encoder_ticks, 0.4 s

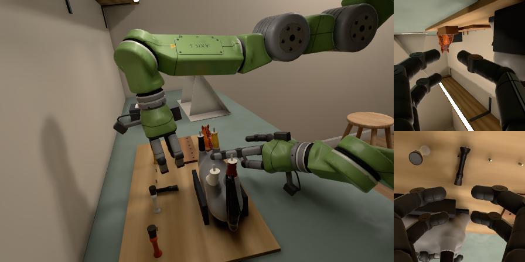R joints 2 55 23 19 134 127 -138, 678 -222 84, -7 0 -100, 1 -100 0, 28, tips 18 -22 130, 18 22 130, -18 22 130, -18 -22 130. L joints -29 5 -1 100 73 -56 -137, 492 -209 79, 35 -91 -22, 94 34 8, 21, tips 18 4 145, 18 -33 147, -18 -33 146, -18 106 125. Torso joints 661. Base. Camera 733 260 359, -24 -89 -38, -94 31 -12
2073,2671,2314,2268,3578,3494,477,28,18,-22,130,18,22,130,-18,22,130,-18,-22,130,1721,2110,2033,3185,2878,1412,486,21,18,4,145,18,-33,147,-18,-33,146,-18,106,125,661,0,0,2048

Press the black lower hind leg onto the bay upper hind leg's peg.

2073,2683,2225,2292,3632,3404,534,28,18,-22,130,18,22,130,-18,22,130,-18,-22,130,1726,2114,2026,3168,2897,1407,511,22,18,5,145,18,-33,147,-18,-33,147,-18,106,125,661,0,0,2048
